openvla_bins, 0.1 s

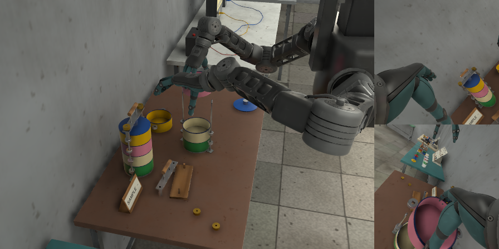R 42 -178 1604, 1 81 59, -57 48 -66, 96, tips 16 -23 118, 21 110 121, 4 110 123, -13 106 122. L -34 -73 1226, -40 68 62, 79 59 -14, 96, tips 15 12 123, 21 -106 124, 4 -106 125, -13 -107 122. Base. Camera 1125, -1 -81 -58

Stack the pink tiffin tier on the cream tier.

128 129 129 128 128 128 255 128 128 128 128 128 128 128 128 128 128 128 128 128 128 128 128 128 128 255 128 128 128 128 128 128 128 128 128 128 128 128 128 128 128
